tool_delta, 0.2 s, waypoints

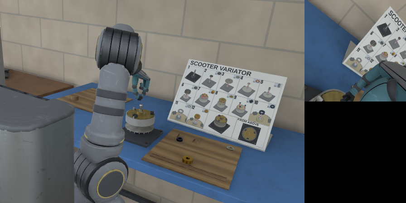R -18 303 935, 0 100 -1, 76 1 65, 4, tips 13 27 104, 13 51 105, 6 38 52. Base. Camera 456, 3 32 95, 100 -9 0

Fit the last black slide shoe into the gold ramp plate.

R521499520499501508496t501512496i502488495m500500500 B500499500
